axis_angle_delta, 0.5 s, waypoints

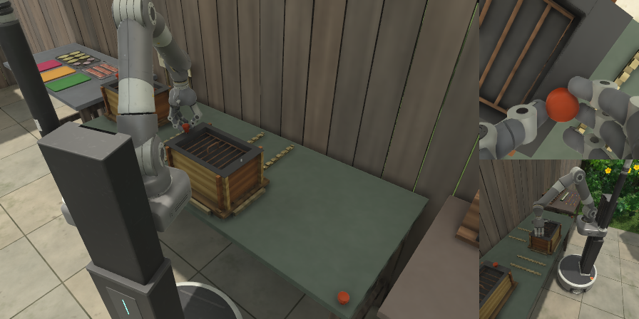R 548 170 249, 0 0 -100, -19 98 0, 25, tips 0 -23 176, 30 18 177, 0 26 179, -30 16 176. Base. Camera -545 -602 1016, 72 35 -59, 41 -91 -4

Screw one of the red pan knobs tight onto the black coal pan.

position: -0.1 -0.1 -0.3; rotation: 0.04 1.00 0.01 0.5; gripper: 1.0; thumb: 0.0 0.9 -0.3; index: 0.0 -0.1 -0.1; middle: 0.0 -1.5 -0.5; ring: 0.0 0.0 0.0
base: 0.0 0.0 0.0
